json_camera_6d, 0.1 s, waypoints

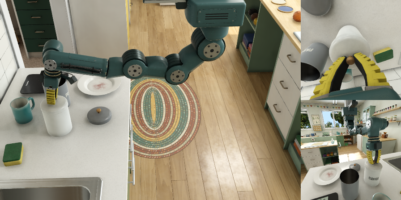R -401 1 1372, -19 78 60, 3 62 -79, 15. Base. Camera 1002, -1 -79 -62
{"arm": {"position": [-0.401, 0.001, 1.372], "rotation": [0.981, 0.134, 0.142, 0.029, 0.617, -0.786], "gripper": 0.015}, "base": [0.000, 0.000, 0.000]}

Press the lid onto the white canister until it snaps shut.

{"arm": {"position": [-0.400, 0.006, 1.377], "rotation": [0.981, 0.134, 0.142, 0.030, 0.617, -0.787], "gripper": 0.001}, "base": [0.000, 0.000, 0.000]}
